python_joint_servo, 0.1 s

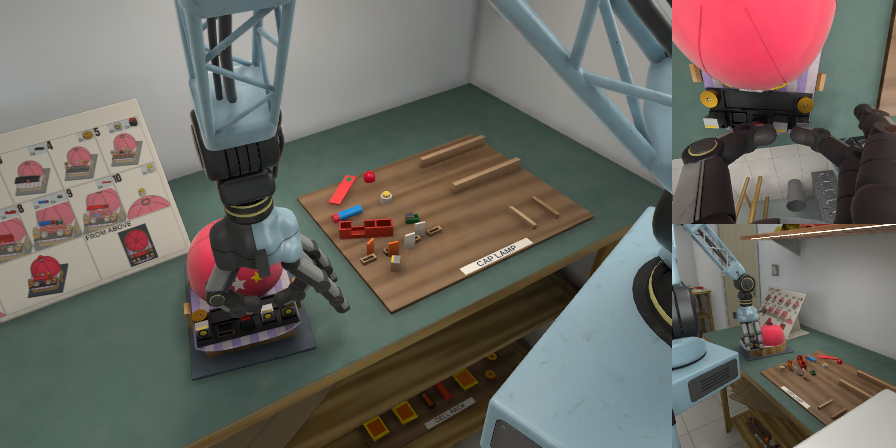R joints -66 41 -50 127 56 38 94, 525 213 86, 1 1 -100, -49 -87 -1, 16, tips 0 -21 159, 30 99 174, 0 18 161, -30 100 174. Torso joints 553. Camera 77 481 656, 56 -52 -64, -71 -70 -6
arm.servo_j([-1.149, 0.716, -0.875, 2.212, 0.975, 0.659, 1.643])
arm.gripper.move(0.016)
arm.move_thumb(0.000, -0.021, 0.159)
arm.move_index(0.030, 0.099, 0.174)
arm.move_middle(0.000, 0.018, 0.161)
arm.move_ring(-0.030, 0.100, 0.174)
torso.move(0.553)

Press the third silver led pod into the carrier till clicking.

arm.servo_j([-1.121, 0.685, -0.862, 2.250, 0.997, 0.630, 1.588])
arm.gripper.move(0.033)
arm.move_thumb(0.000, -0.030, 0.159)
arm.move_index(0.030, 0.116, 0.164)
arm.move_middle(0.000, 0.028, 0.161)
arm.move_ring(-0.030, 0.116, 0.164)
